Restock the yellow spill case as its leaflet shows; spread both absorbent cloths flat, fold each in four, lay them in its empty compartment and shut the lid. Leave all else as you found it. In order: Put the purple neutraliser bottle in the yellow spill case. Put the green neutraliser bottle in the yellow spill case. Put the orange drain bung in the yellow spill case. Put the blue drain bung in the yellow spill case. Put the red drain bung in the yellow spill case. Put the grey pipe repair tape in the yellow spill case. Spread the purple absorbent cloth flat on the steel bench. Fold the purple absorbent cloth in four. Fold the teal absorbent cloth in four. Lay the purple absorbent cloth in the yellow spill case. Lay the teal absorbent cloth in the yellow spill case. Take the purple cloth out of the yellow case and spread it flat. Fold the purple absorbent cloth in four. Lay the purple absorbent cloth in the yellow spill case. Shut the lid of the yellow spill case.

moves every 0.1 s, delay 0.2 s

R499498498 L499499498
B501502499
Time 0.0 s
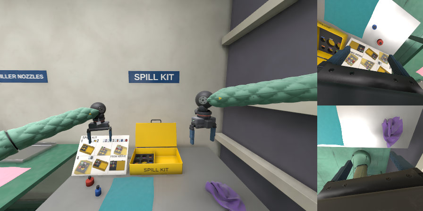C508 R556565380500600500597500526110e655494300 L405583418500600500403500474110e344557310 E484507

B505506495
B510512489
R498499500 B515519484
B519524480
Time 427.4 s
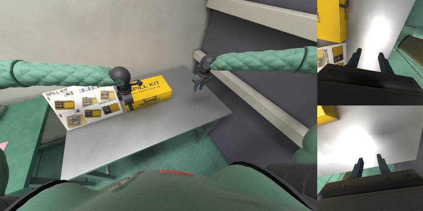C552 R573639392500600500593500536040e667543317 L458629348500600500536500407050e337553320 E495552

done
